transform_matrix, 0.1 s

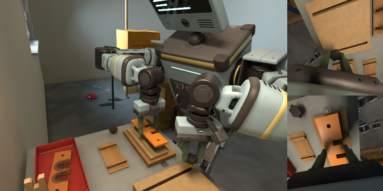R 404 14 78, 1 0 -100, -98 20 -1, 55. L 438 231 108, 1 -1 -100, 74 -67 1, 30. Base. Camera 800 417 453, -62 -68 -38, -75 66 4
right matrix: -0.202 -0.979 0.008 0.404 -0.979 0.202 0.000 0.014 -0.001 -0.008 -1.000 0.078; gripper: 0.055
left matrix: 0.668 0.744 0.008 0.438 0.744 -0.668 -0.008 0.231 -0.001 0.012 -1.000 0.108; gripper: 0.030
base: 0.000 0.000 0.000

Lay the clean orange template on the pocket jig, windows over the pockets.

right matrix: -0.199 -0.980 0.008 0.403 -0.980 0.199 0.000 0.014 -0.002 -0.008 -1.000 0.071; gripper: 0.044
left matrix: 0.668 0.744 0.008 0.438 0.744 -0.668 -0.008 0.232 -0.001 0.012 -1.000 0.108; gripper: 0.021
